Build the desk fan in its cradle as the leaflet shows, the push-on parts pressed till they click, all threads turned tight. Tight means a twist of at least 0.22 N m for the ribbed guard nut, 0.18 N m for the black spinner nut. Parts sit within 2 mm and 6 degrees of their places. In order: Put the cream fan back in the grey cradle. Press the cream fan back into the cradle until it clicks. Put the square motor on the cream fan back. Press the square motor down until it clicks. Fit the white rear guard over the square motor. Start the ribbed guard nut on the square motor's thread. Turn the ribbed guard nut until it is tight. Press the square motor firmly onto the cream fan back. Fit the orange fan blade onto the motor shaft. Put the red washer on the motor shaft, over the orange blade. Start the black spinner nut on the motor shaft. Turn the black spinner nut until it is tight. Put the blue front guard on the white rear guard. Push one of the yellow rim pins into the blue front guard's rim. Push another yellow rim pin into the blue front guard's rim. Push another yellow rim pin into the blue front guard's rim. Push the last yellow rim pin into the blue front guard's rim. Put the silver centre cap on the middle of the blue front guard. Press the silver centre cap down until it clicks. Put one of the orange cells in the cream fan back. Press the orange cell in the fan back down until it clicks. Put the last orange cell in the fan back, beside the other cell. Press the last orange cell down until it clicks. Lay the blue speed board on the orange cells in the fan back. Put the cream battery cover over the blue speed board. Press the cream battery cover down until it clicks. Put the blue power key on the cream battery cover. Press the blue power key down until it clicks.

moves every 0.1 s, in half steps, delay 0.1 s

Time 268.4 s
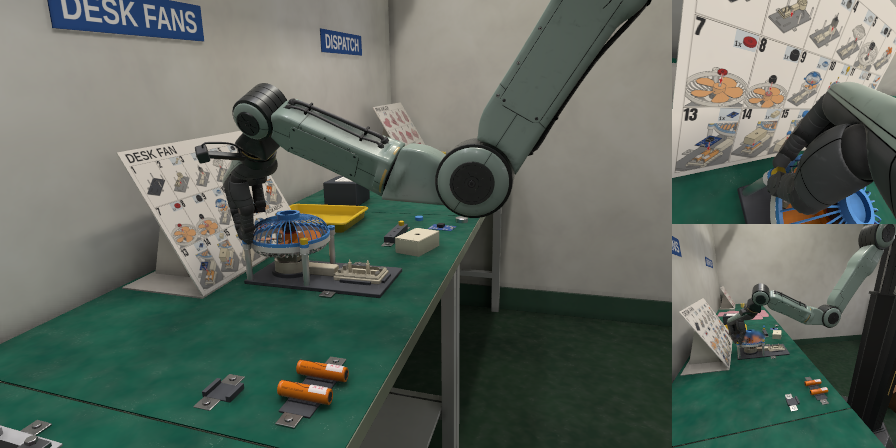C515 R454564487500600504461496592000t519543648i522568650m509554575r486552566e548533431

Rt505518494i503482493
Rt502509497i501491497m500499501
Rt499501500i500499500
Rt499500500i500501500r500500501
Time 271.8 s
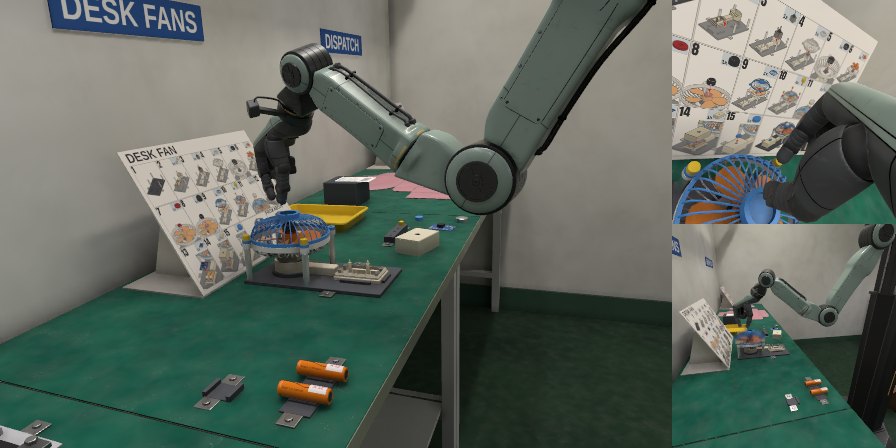C515 R473549505500600503445497583013t520533649i521579650m508552590r487548580e558536440

R575506569498480499500
R574506571498480499500
R574506571500480500500
R576508572500480500500
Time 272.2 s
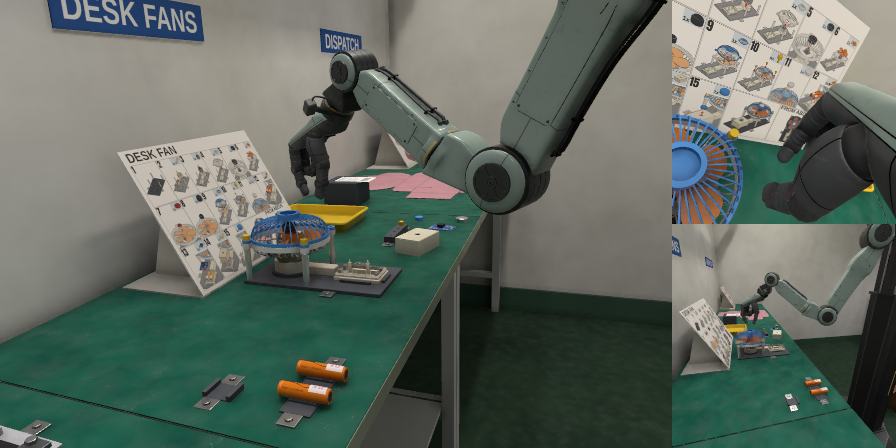C515 R489551520499600502432498574014t520532649i520580650m508552590r487548580e566536447

R574508571498480499500
R574506571498480499500
R574506571500480500500
R574506571500482500500
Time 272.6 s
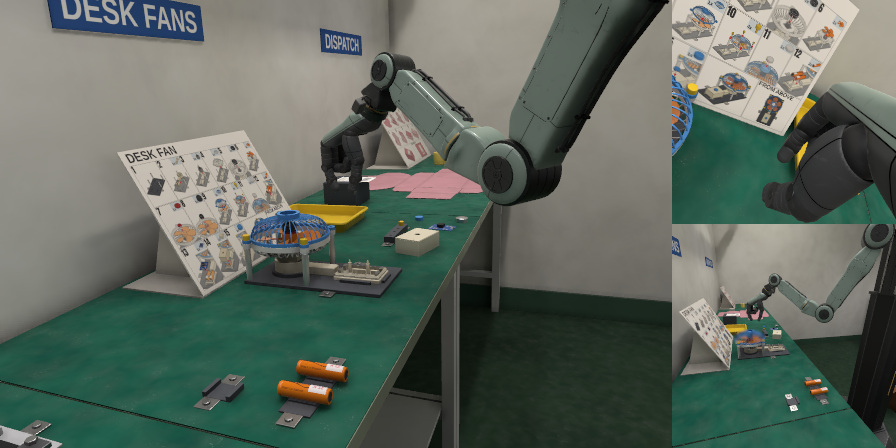C515 R508553538499600501420499560014t520532649i520580650m508552590r487548580e572535456

R574506571498482499500
R574506571498480499500
R574506571500480500500
R572510570501480498500
